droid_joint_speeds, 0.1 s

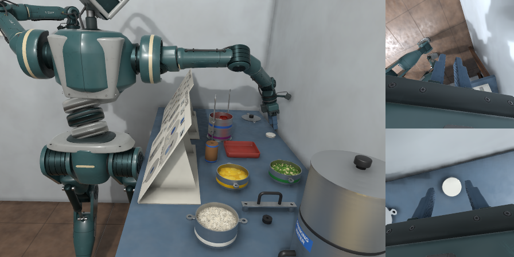R joints 51 100 -86 65 -83 51 -121, 222 -785 65, 2 -29 -96, -100 0 -2, 58. L joints 128 46 -114 98 -64 92 101, 451 232 320, -1 0 -100, 80 -59 -1, 18. Torso joints 360. Base. Camera -994 -333 521, 93 -4 -38, -3 -100 5

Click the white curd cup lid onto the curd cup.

[-0.15, -0.26, -0.21, -0.19, 0.10, -0.30, 0.05, 0.47, 0.00, 0.00, 0.00, 0.00, 0.00, 0.00, 0.00, 0.84, 0.001, 0.000, 0.000, 0.00]
